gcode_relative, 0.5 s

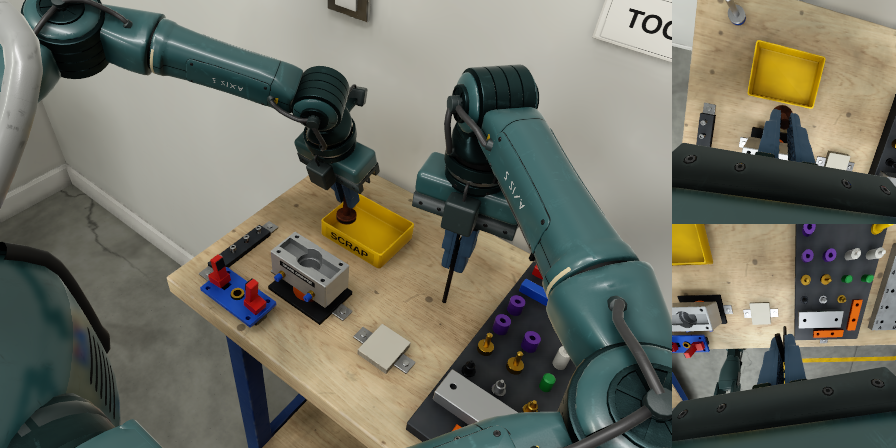R 496 -196 223, -2 0 -100, 20 -98 0, 4. L 577 27 138, 30 0 -95, 0 -100 0, 10. Base. Camera 57 -368 707, 56 45 -69, 64 -77 2

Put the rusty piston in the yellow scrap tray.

T1 G91 G1 X0.0 Y0.0 Z0.0 A0.0 B0.0 C0.0 S0.4
T2 G91 G1 X55.9 Y3.1 Z-36.8 A0.0 B0.0 C0.0 S0.0
